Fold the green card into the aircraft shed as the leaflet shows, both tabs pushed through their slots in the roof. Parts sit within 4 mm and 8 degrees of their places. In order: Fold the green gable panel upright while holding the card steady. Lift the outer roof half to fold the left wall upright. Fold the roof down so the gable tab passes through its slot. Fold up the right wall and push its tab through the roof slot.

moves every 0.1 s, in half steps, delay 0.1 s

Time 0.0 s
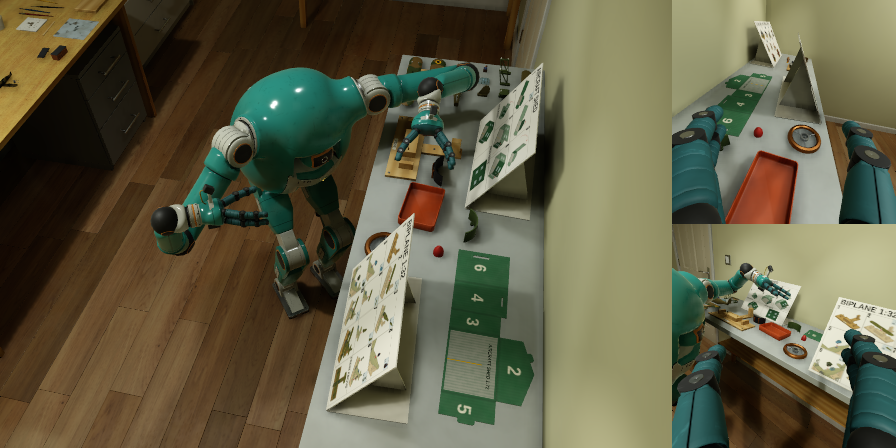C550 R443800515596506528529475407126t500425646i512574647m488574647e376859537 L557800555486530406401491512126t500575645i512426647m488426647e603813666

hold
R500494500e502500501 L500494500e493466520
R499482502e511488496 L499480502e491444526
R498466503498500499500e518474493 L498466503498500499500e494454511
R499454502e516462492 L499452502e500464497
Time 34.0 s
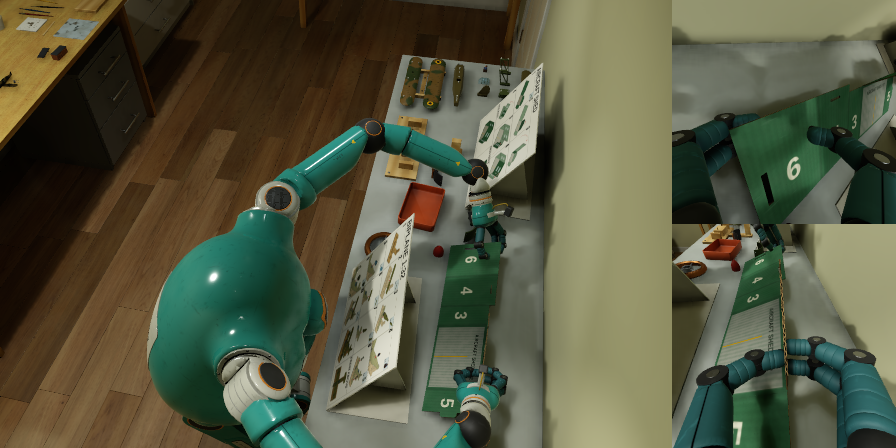C550 R577831410529552580595491472000t500494629i512508630m488508629e503796314 L598836494518571432437455436045t500531629i512470631m488469631e517773551

R500516502496500502500 L494436485
R500520502494500501500 L493436477
R502530502492502501500 L488430462498500504500
R502538502492502503500 L486422448e495458491
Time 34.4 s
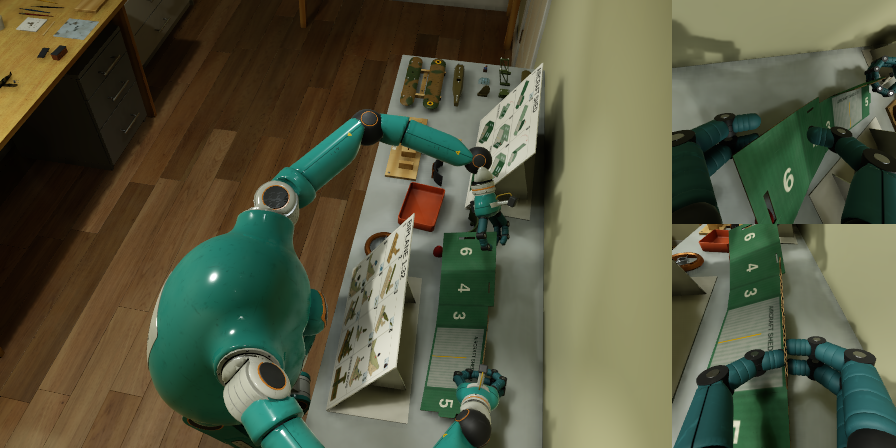C550 R577834411528555578596491472000t500494629i512508630m488508630e504796314 L597823491516572433437455436045t500531629i512470631m488469631e516766551

R500538502494500503500 L481426439495500505500e502458486
R500532500496500502500 L481434437493500507500
R500526500 L484456452495500507500
R502512500 L490470469
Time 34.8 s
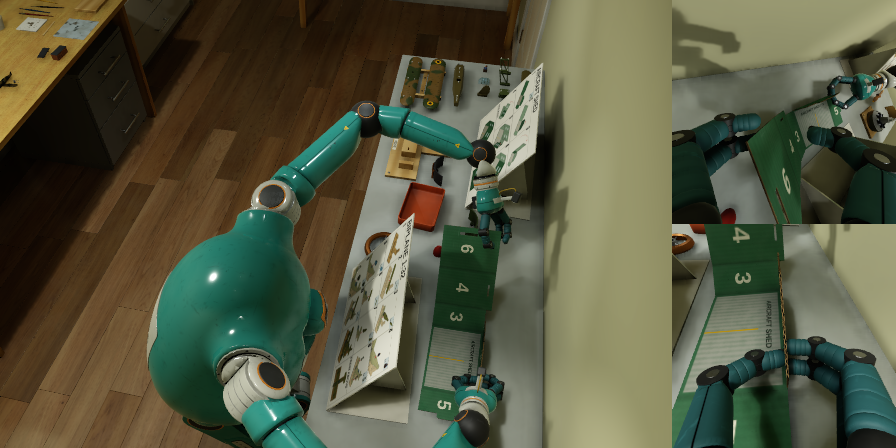C550 R577842411527559576596492472000t500494629i512508630m488508630e505798316 L593807478514571431440451437045t500531629i512470631m488469631e515758549

L496488485498500502500
L498496496
Lm500501500
hold
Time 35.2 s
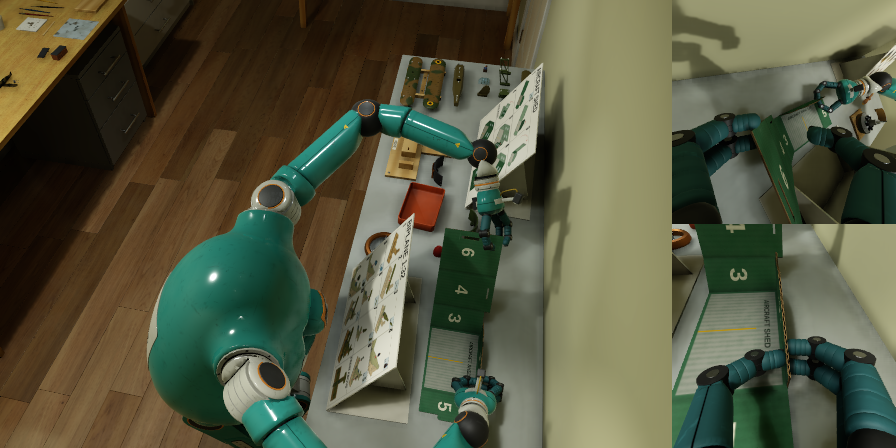C550 R577844412527559576596492472000t500494629i512508630m488508630e506799316 L591803474513570430441449438045t500531629i512469631m488469631e516756548

R502500500 L500500502
R507502509 L501496506
R513502524 L504492515498498502500
R525502545 L507486527496494504500
R539502565500502498500 L509482539496494504500
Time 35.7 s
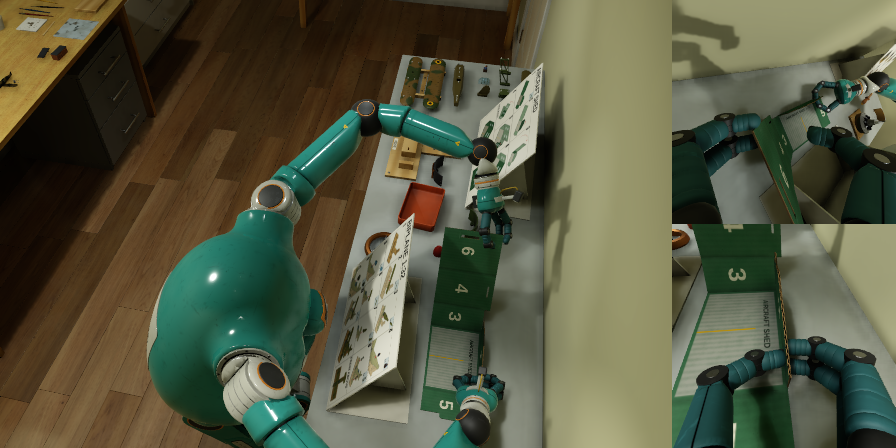C550 R578844414527559576596492472000t500494628i512508630m488508630e507800318 L591802476512570429441448438045t500531629i512469631m488470631e515756548

R547502578502502498500i500488493 L513476546496494504500
R551504583504502498500e554512571 L514476548495494505500i500501499
R550504584504502496500 L518478548495496505500
R550504584506502497500 L521480547
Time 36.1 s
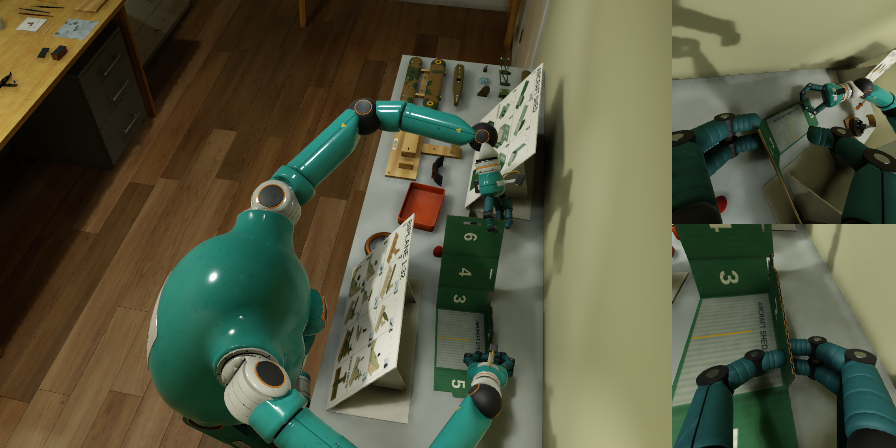C550 R587844430527558577596492472000t500494628i512509630m488509630e518803331 L594797485514568428446444437045t500531629i512469631m488469631e514757550

R552504585510502497500 L527482545498500504500
R553504583513502495500 L533484544
R549504576519502492500 L527486529498500504500
R544502568523502491500 L513484510495502505500
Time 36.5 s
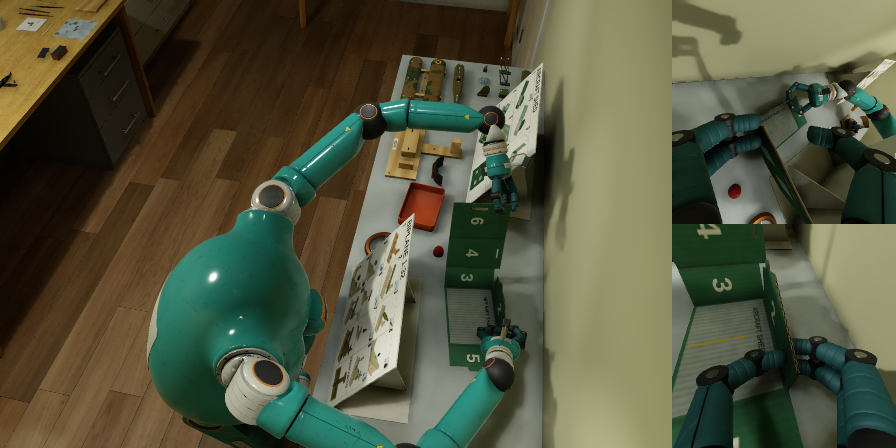C550 R598844449528552581596492472000t500494628i512509631m488509631e527808350 L600793495512567426448441438044t500531629i512470630m488469631e518758546

R533500548521502492500 L501484490493502505500i500499500
R521500529517502492500i500485490 L496488481493500505500
R511500511513502495500 L496496485
Li500500501
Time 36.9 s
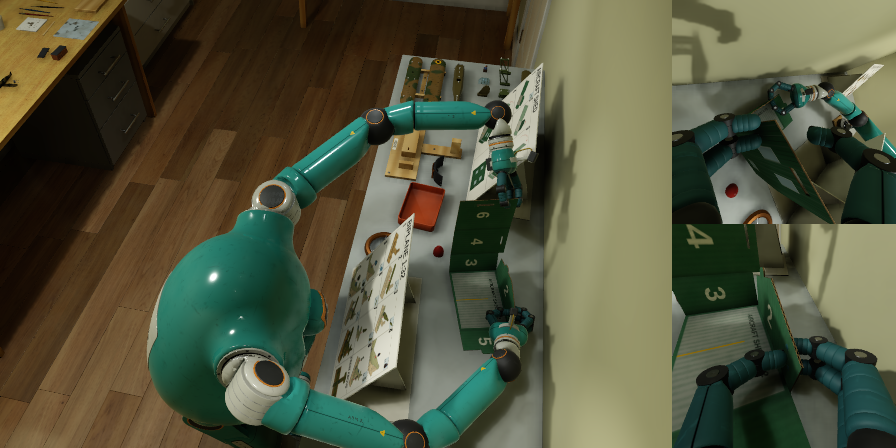C550 R605843461530537588595491472000t500494628i512510632m488510631e527817364 L601790494509563423450436441045t500531629i512469630m488470631e521759543

L500500500
hold
L500500500500498502500
R502504498 L500502498500490502500e484488512
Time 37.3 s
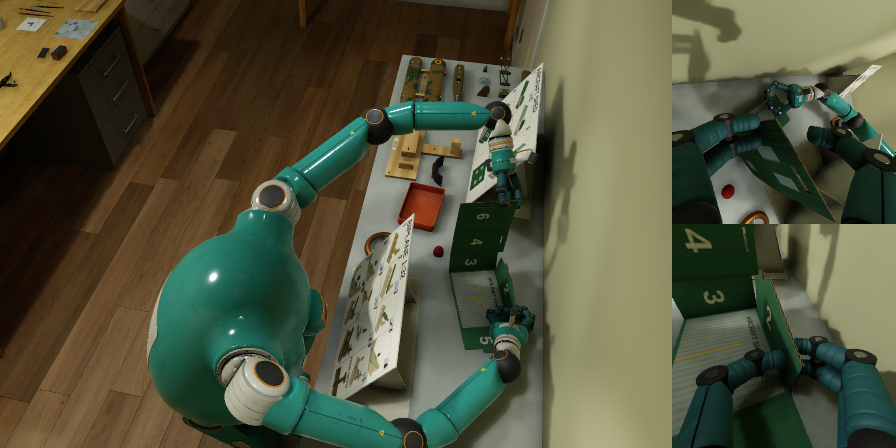C550 R605843461530536588595492471000t500494628i512510632m488510631e527817364 L601789494509563423451436441045t500531629i512469631m488470631e521759543

R502506498502502496500 L500504498500482500500
R502508498505502495500 L500502496500474500500i500501500
R502508498505502495500 L501504494498468500500
R500508496503502492500 L495502489498468500500
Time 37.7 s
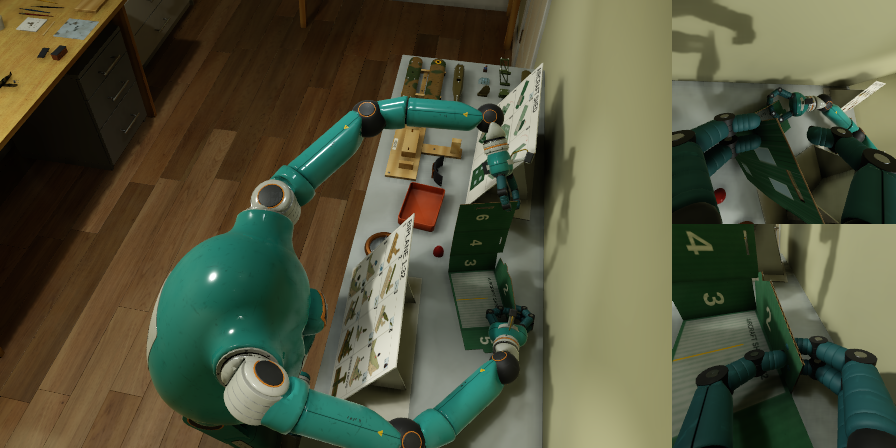C550 R605843461531534589595490471000t500494627i512510632m488510631e526818365 L601790493520564426460436434045t500531629i512469631m488469630e516756547

R500508496503502492500t500514489i500484488 L484502486498474502500i500501499
R501506494503502492500 L463498486
R501504494501502492500 L447496488498500502500
L449496492498506502500i500501499
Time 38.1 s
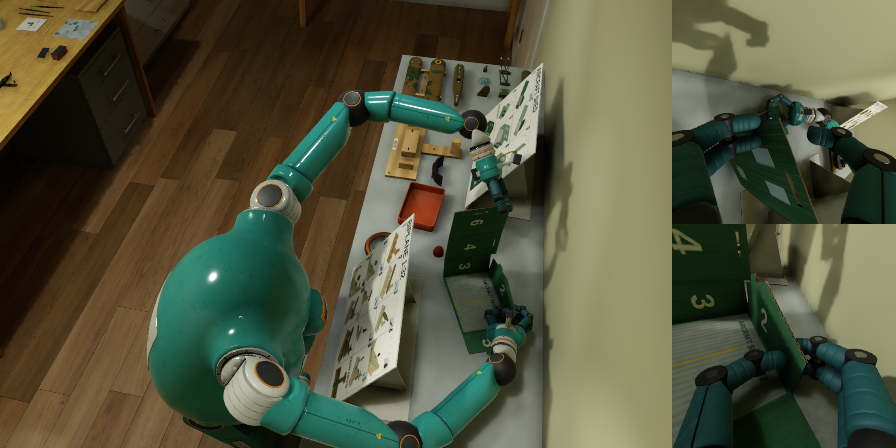C550 R604843461532531589595486471000t500494627i512510632m488511631e525820364 L596790491531563429470435430045t500531629i512469631m488470630e507754555

Rt500514491m500485491 L462496494498506502500
R504502496502502498500 L480498496i500502499
L494500497500502500500
R502504496t500513493i500482487m500484490
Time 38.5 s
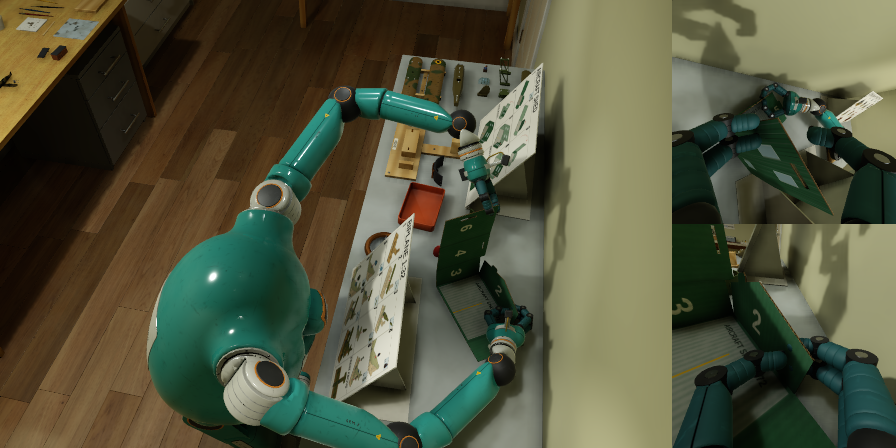C550 R604843461533531589594484471000t500494626i512511632m488512632e525820364 L589789490528563427468434431045t500531629i512468631m488470630e502753559

Li500503499
hold
hold
L504500500500498500500
R504502496 L510500501500492500500
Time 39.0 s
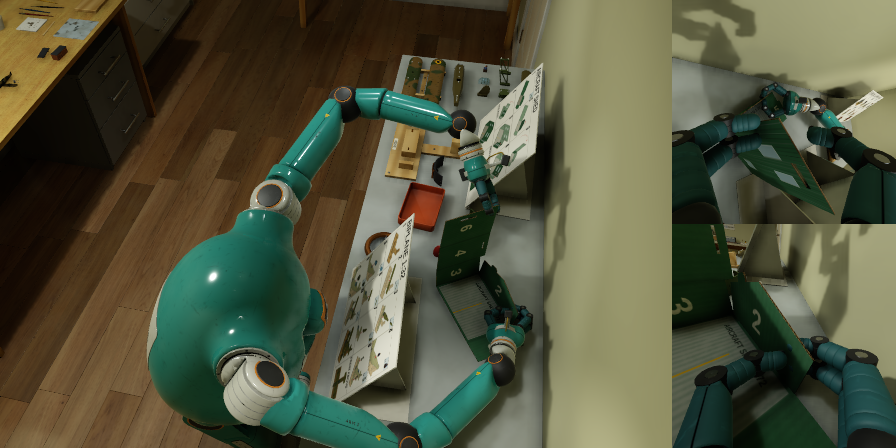C550 R604843461533531589594484471000t500494626i512511632m488512632e525820363 L590789490528563427468435431045t500531629i512469630m488470630e502753559

Rt500512494i500482485 L514500502498490500500
R502500498 L516500502498490500500
L512500501500492500500
R500500500
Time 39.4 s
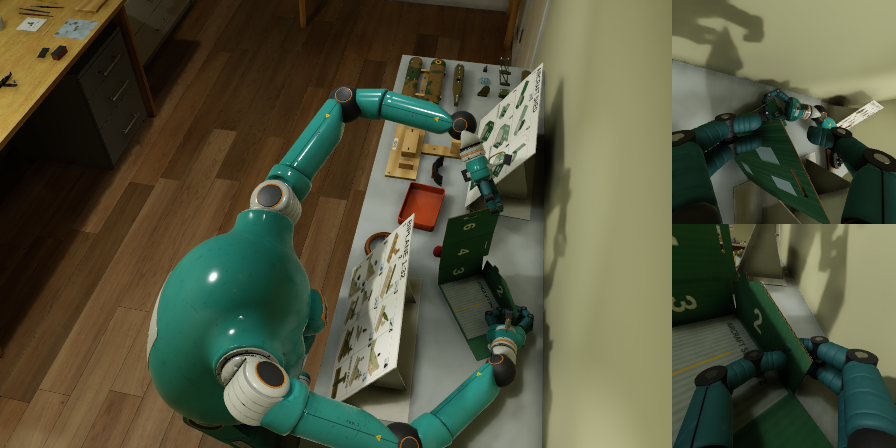C550 R605843461533531589594484471000t500494626i512511632m488511632e525820363 L592789490533562429473434430044t500531629i512470630m488470630e502753559

Li500501500
hold
Rt500512495m500484489
L502502500500494500500
L502502498500486502500i500500501
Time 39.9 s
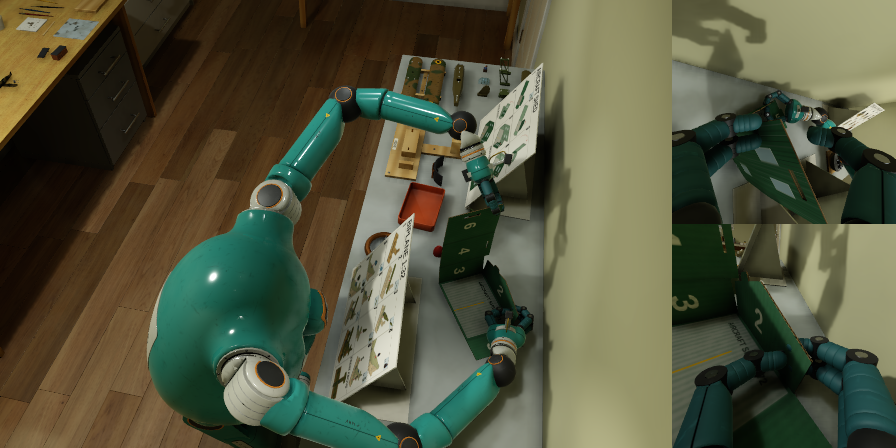C550 R605843460533531589594484471000t500494626i512511632m488511632e525820363 L593789490533562429473434430044t500531629i512471630m488470630e502753558

L504500496500476502500e486484502
L506500497500468500500
Rt500511496i500481485m500483489 L505500495500464500500i500499500
L503498494498464500500m500499500
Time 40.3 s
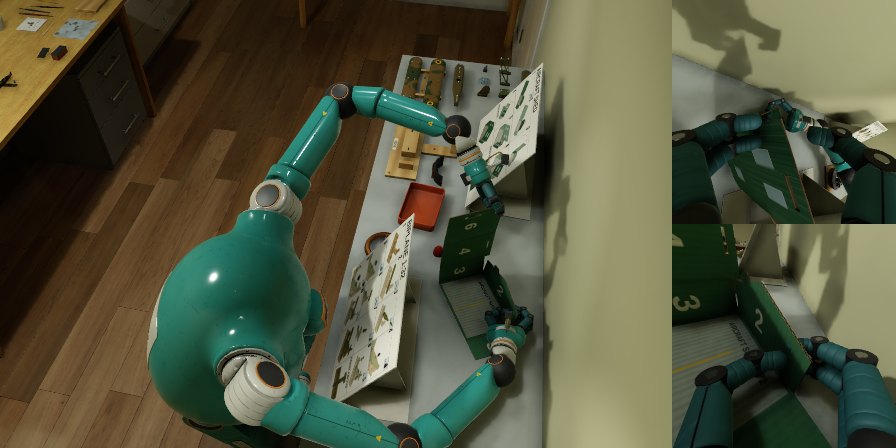C550 R605843460533531589594484471000t500494626i512510632m488511631e525821363 L594790490547563438489435425044t500531629i512470631m488470630e498749559

L495498491500466500500
Rt500513493i500485488m500488492 L483498490504470500500e481464494
L475496489506480501500e481466494
L471496491506490503500t500498500i500501500m500501500
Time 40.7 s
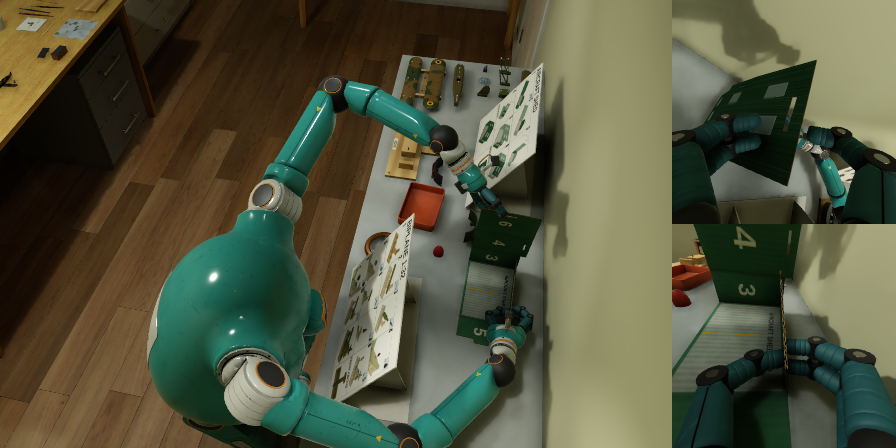C550 R605843461533530589594484470000t500494628i512508630m488508630e525821363 L593789488559563451505436423045t500531629i512470631m488469630e495744559

L477504493513494506500t500490500i500510500m500509500
L488508497525494507500t500487500i500512500m500512500e514486484
L498510496535494508500t500489500i500512500m500512500
L502510498537494510500t500496500i500506499m500499500
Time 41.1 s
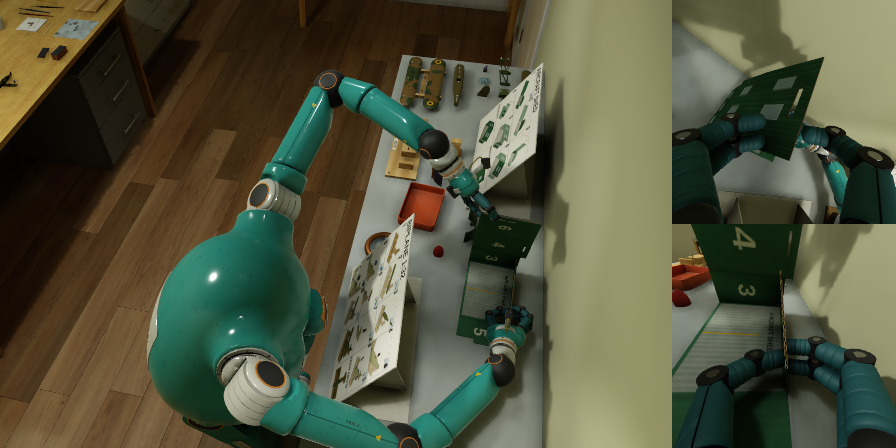C550 R605843461533530589594484470000t500494628i512508630m488508630e525821363 L588789488561570462511445417031t500524629i512477631m488475631e494740557

L502508500537492510500t500506499i500500499m500500499e535480462
L502510502535492512500t500500497i500504497m500506497
L502510502535492512500t500490493i500511494m500515494
L500506504535492512500t500483491i500515493m500517493
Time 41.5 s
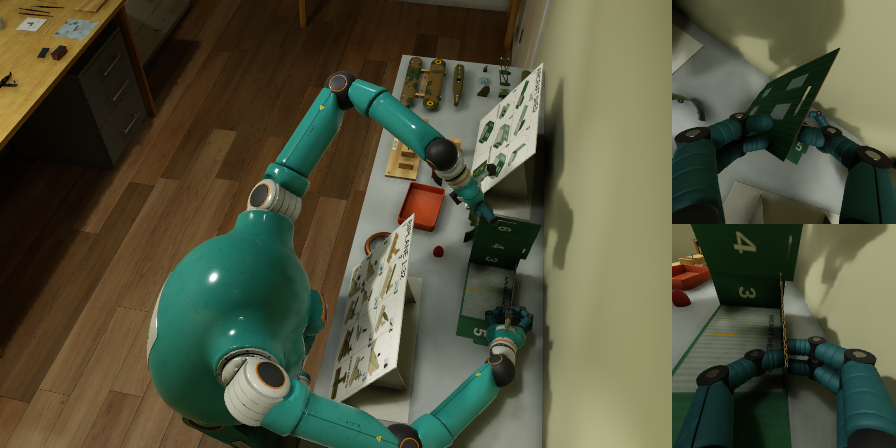C550 R605843460533531589594484470000t500494628i512508630m488508630e525821363 L589792489556582489520474405023t500522628i512483629m488480629e503734546

L500506504535492512500t500486494i500513495m500513495
L500504504535492514500t500490497i500508499m500512496
L500504502527494511500t500495499i500503501m500512496
Lt500497501i500501502m500510496
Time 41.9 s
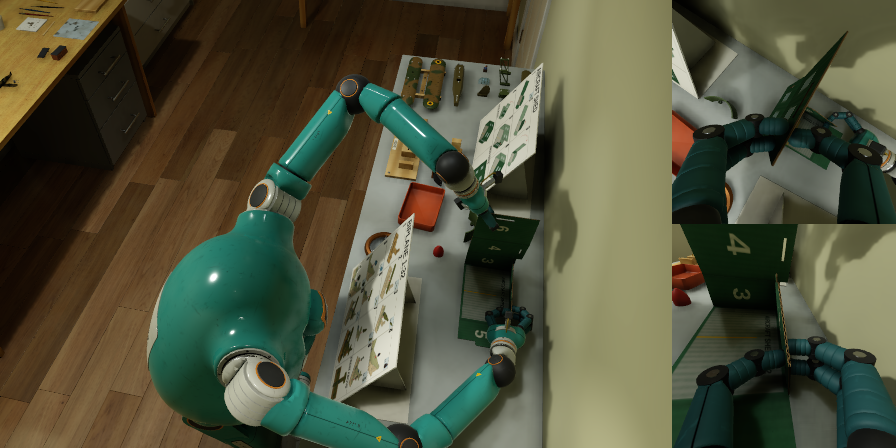C550 R605843460533531589594484470000t500494628i512508630m488508630e525821363 L588793490549586512526499403004t500512624i512496624m488485629e508730537

L500502502t500500502i500499502m500508497
Lt500502503i500498502m500507497
Lt500503503i500496503m500505498
Lt500503502i500496503
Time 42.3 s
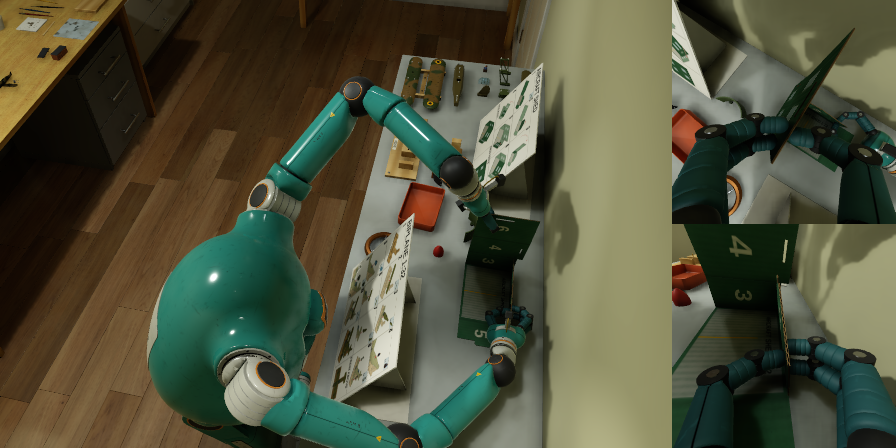C550 R605843461533531589594484470000t500494629i512508630m488508630e525821363 L588793491547587517526505404005t500513627i512496627m488487631e509729535

Li500496502m500503498
L500504500t500501500
Lt500501500m500501499
Li500499501
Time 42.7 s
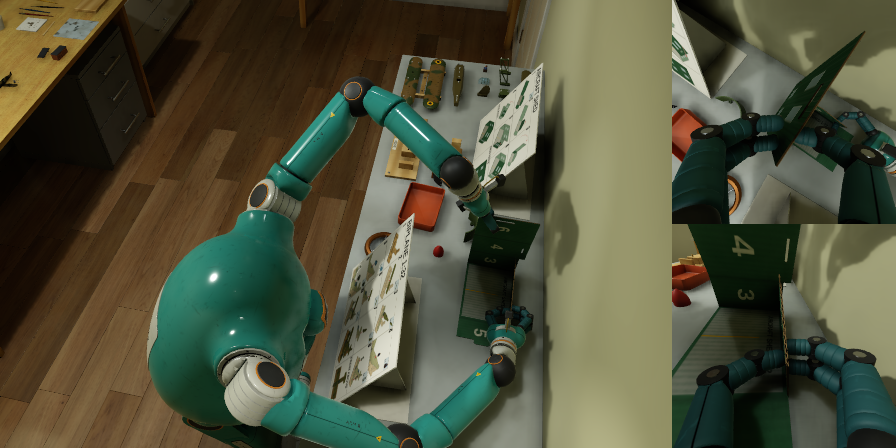C550 R605843461533530589594484470000t500494629i512508630m488508630e525821363 L588794491547587517527505404010t500517629i512491630m488488630e510729535

hold
Lm500500501
Rt500513491 L502500500
L504500498494506497500m500500499
L506500497489514495500t500501500i500499500m500499499
L509500495485522494500t500503500i500498500m500498500
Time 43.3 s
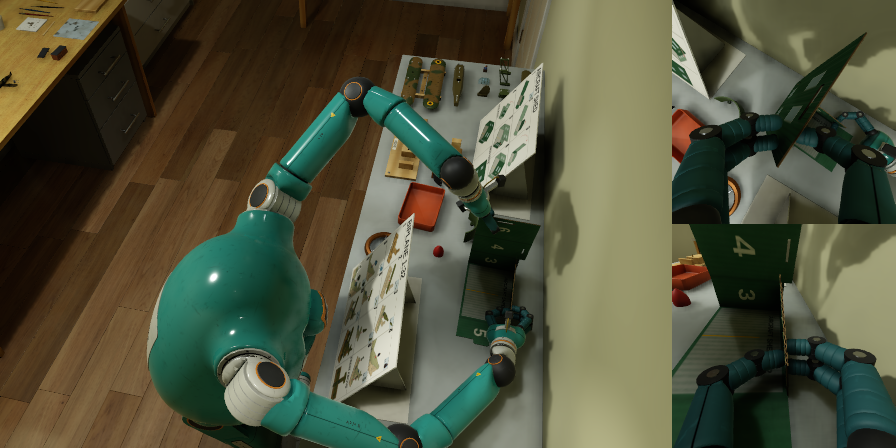C550 R605843460533530589594484470000t500494629i512508630m488508630e525821363 L589794490548587515525503403011t500517629i512490630m488488630e509730536

L511498493481526494500t500504500i500496500m500496500
R502500500500500502500 L511498493477526493500t500505500i500494500m500495500
R502500500500500504500 L511498493476528495500t500511501i500484500m500487500
R502500500500500504500 L511498493476528497500t500511501i500483500m500486501
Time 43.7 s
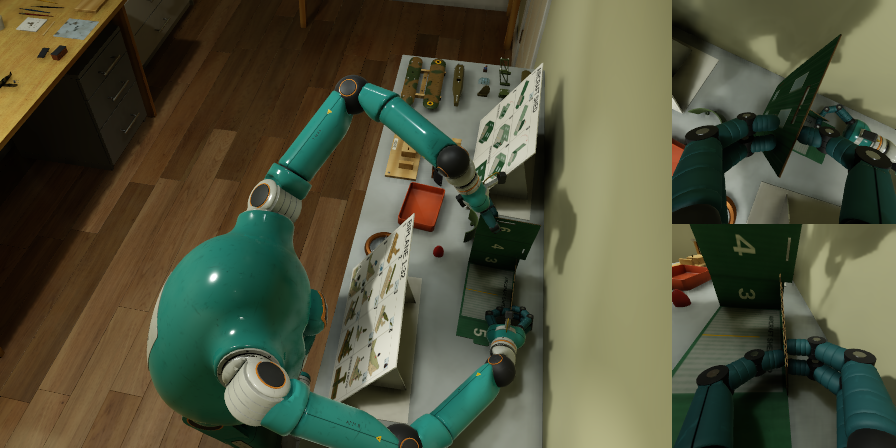C550 R605843460533531589594485470000t500494629i512508630m488508630e525821363 L591794488552585493507488401018t500521629i512487630m488484630e506735544

R502500500499500506500 L511496493476528497500t500508500m500488501
R502500500499500508500 L511496493476528499500i500493500
R502500500499500508500 L509496495476528499500t500501500
R504500500499500506500 L509496495476528501500
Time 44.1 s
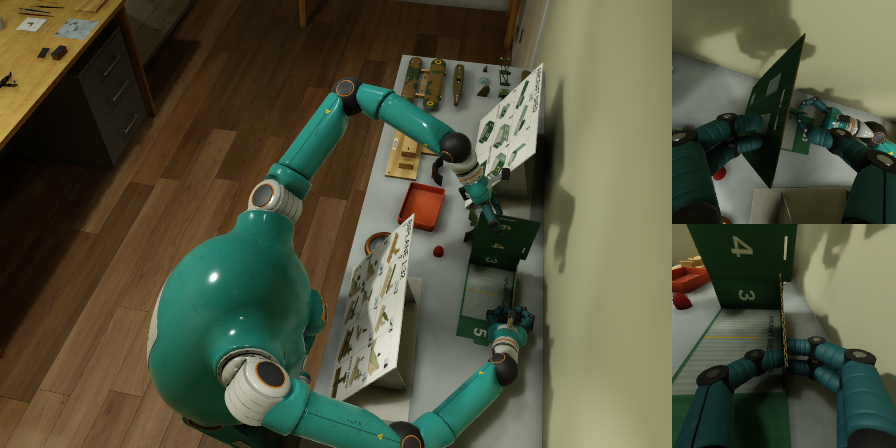C550 R605843460532533589595489470000t500494629i512508630m488508630e526819364 L593793486548581467486470406043t500531629i512471631m488470631e505742551

R504500502499500506500i500486489 L509494495477528503500
L506494497477528503500
R500500500500500504500 L502496496477528505500
L498498500477528507500
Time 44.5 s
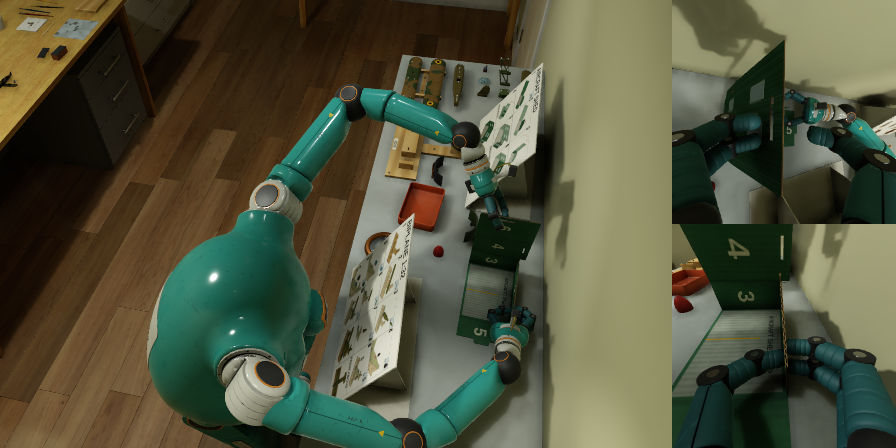C550 R606843461530535589595493470000t500494629i512508630m488508630e527818365 L594792484537574444468453417045t500532630i512470631m488469631e506749553

L496498500479528508500e523524493
L496498502479528510500
L496498504479528510500
L498502504483524510500
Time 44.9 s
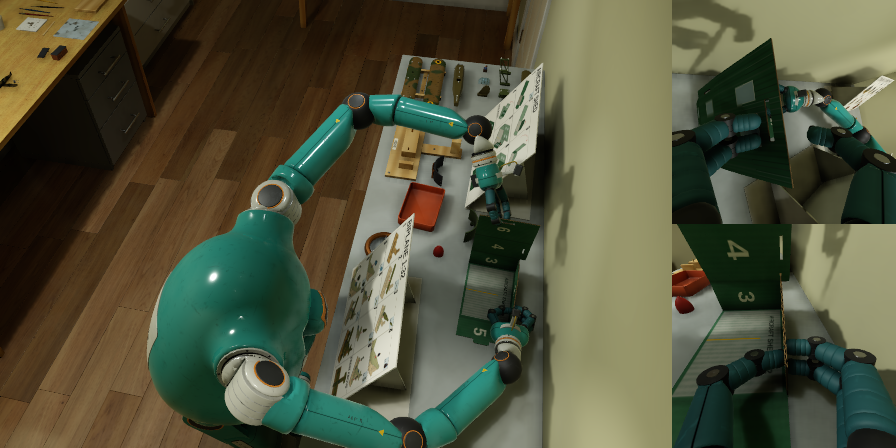C550 R606843461530535589595494470000t500494629i512508630m488508630e527817365 L593790483518565426457438435045t500532630i512470631m488469631e511755552

Rt500514490i500486490m500488493 L498500502487518509500
hold
L500500500
L500498500500500500500
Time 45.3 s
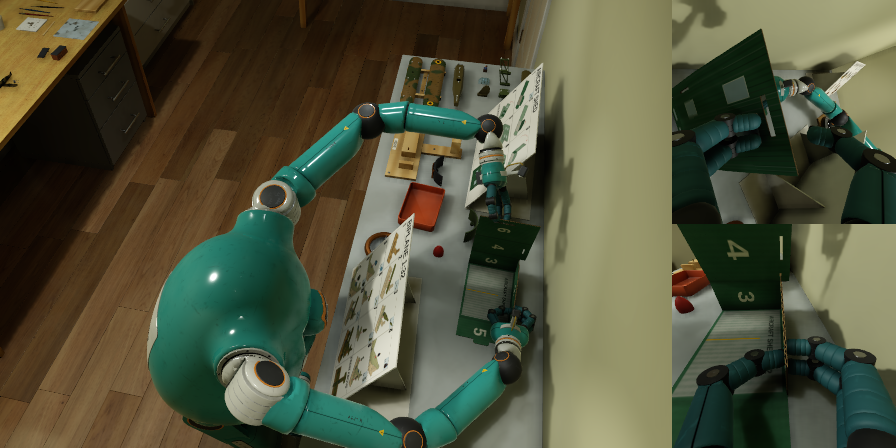C550 R606843461530535589595495470000t500494629i512508630m488508630e527817365 L592790484504558418453429447045t500532630i512470631m488469631e516759549

L500500500
L500502496
R502500500502502502500 L498502484498502504500
L496506465495504507500
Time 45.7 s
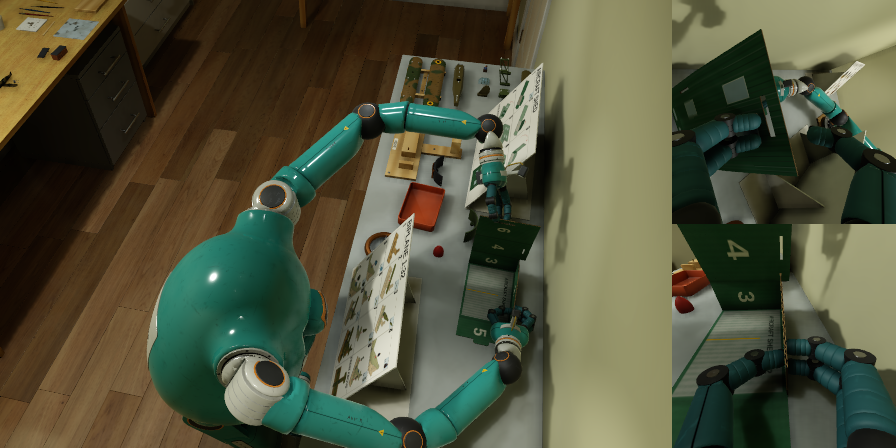C550 R606843461530535589595495470000t500494629i512508630m488508630e527817365 L592790484504558418453429448045t500532630i512470631m488469631e516759549

R500500500500500502500 L493516443493506511500
R500500500 L490532434492510513500
L491558459501518512500e534520464
L495576489511520507500
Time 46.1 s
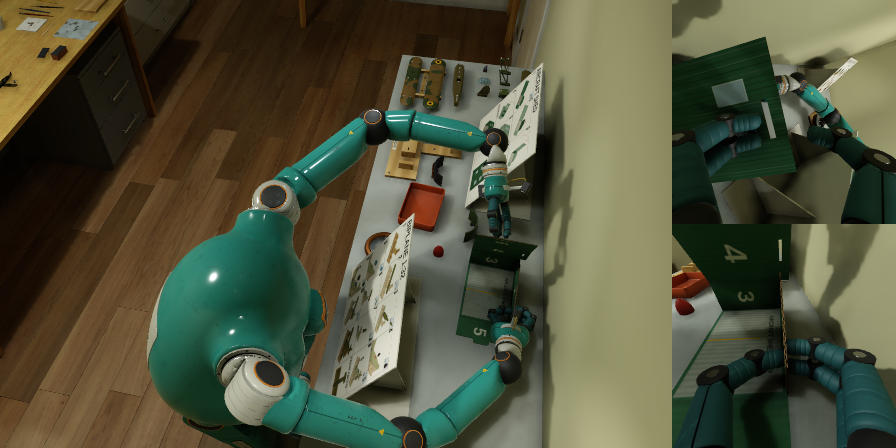C550 R606843460530535589595496470000t500494629i512508630m488508630e527817365 L590794473495554416456423453045t500532630i512470631m488469631e521762545

L504564502521518496500
R500500500 L511548509528514487500
L512536516530508481500
L512538522529504479500
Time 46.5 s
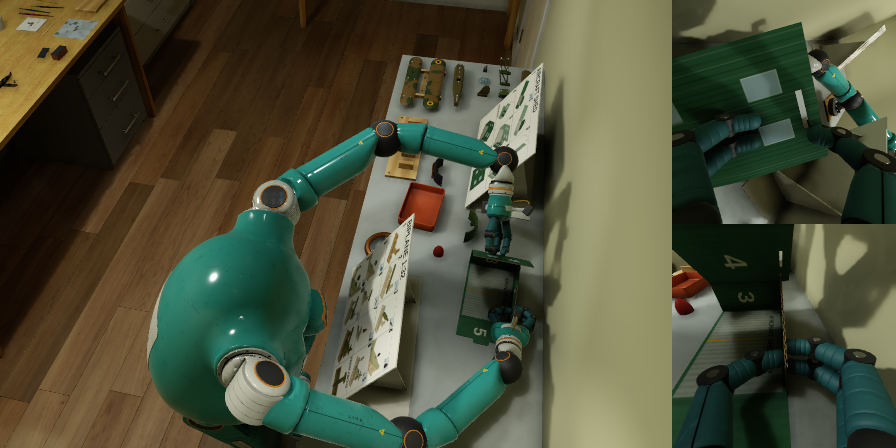C550 R606843460530535589595496470000t500494629i512508630m488508630e527817365 L591809473486567427447433448045t500532630i512470631m488469631e526764537

L510548533522502480500
L508554537516500486500
L502548520511500489500
L498536498509500493500
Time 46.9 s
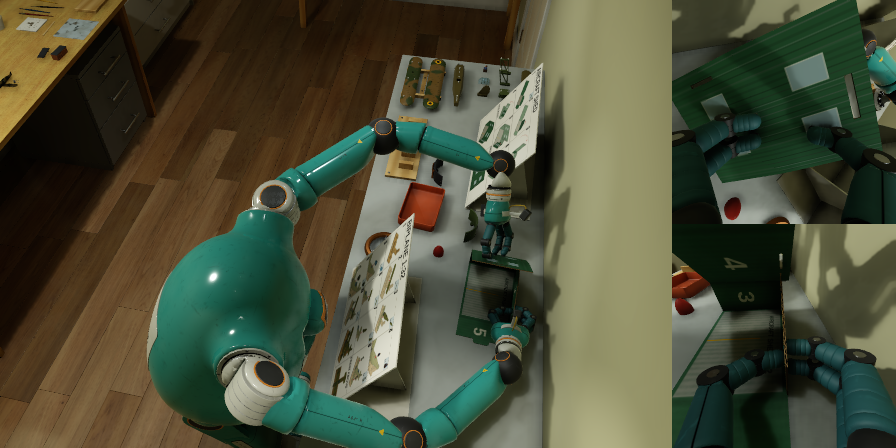C550 R606843460530535589595496470000t500494629i512508630m488508630e527817365 L593818479494578438439448441045t500532630i512470631m488469631e525764539

Rt500514489i500486491 L499518492
hold
hold
L500500500500500498500
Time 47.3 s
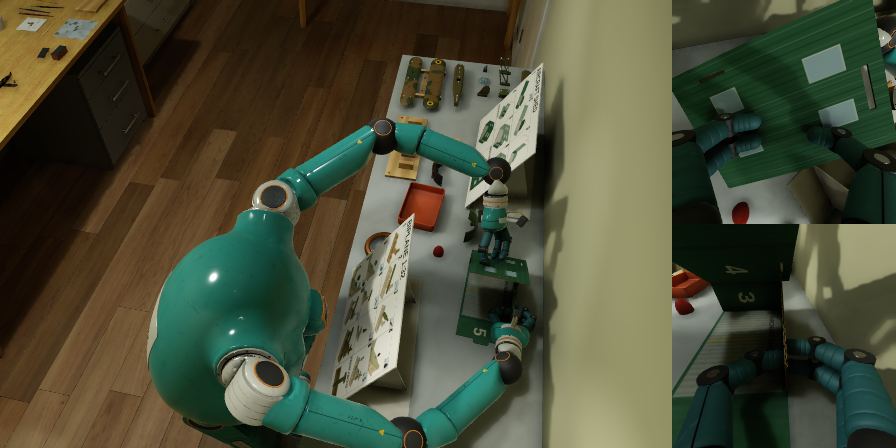C550 R606843460530535589595496470000t500494629i512508630m488508630e527817365 L593823479496580441437452439045t500532630i512470631m488469631e525765540

hold
R500500500502500500500 L499500494498500502500
R502500500502500502500 L498504486496500504500
L496508483
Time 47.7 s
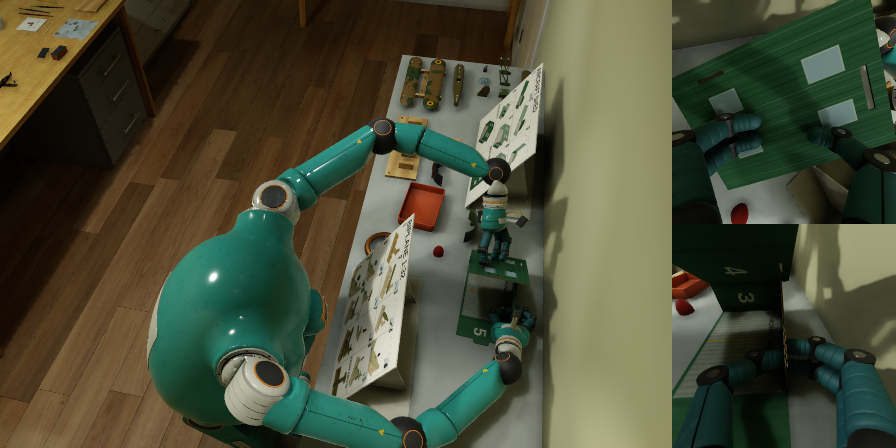C550 R606843460529535589595497470000t500494629i512508630m488508630e527817365 L592823478496580440437451439045t500532630i512470631m488469631e525765540

L495512487500502500500
R500500500500500502500 L499510492502500498500
R502500500502500504500 L500508496
R502500500503500506500
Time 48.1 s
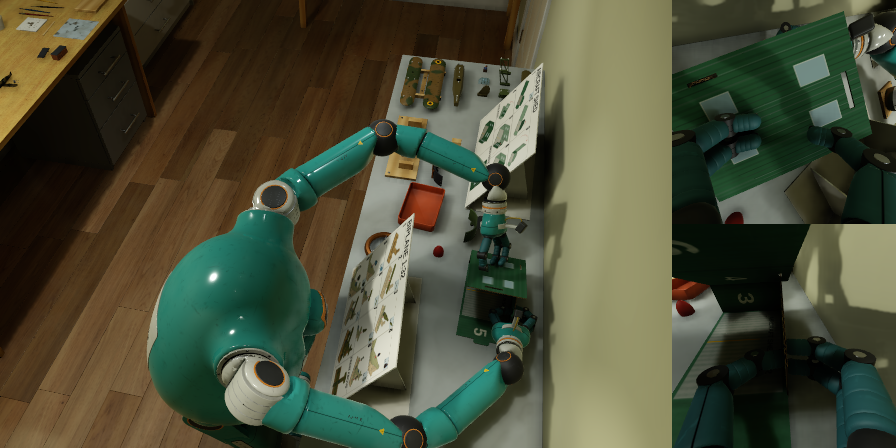C550 R606843460529535589595499470000t500494629i512508630m488508630e527817366 L592825475496580440437452439045t500532630i512470631m488469631e525766540

R502500498503500508500 L498502500
R502498498503500506500 L498502498
R504498498503500506500 L498504498502500498500
R502500500t500515488i500487491m500488493 L498510496504500496500
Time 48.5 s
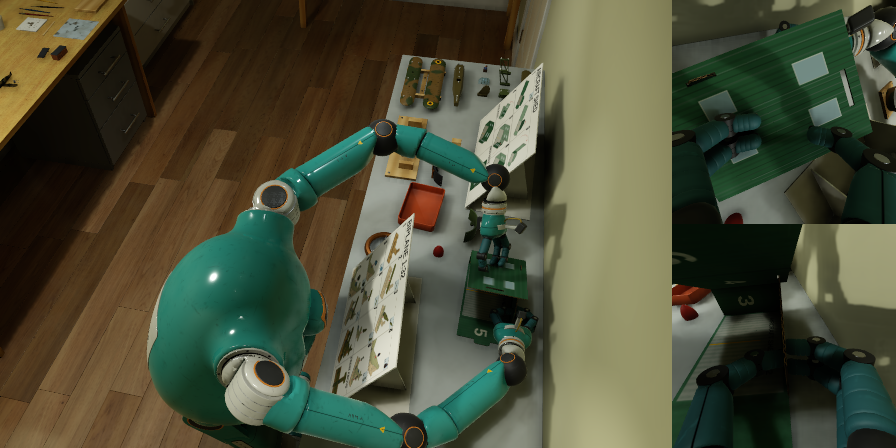C550 R606843460527535590595504470000t500494629i512508630m488508630e528817367 L592825475497580440437452439045t500532630i512470631m488470630e525766540

R500498502500502500500 L497514494507500493500
R498500502498502496500 L495518491507500493500e498488500
R498500500499500494500 L497518492505500495500
R498498502498500496500 L499514494502500496500
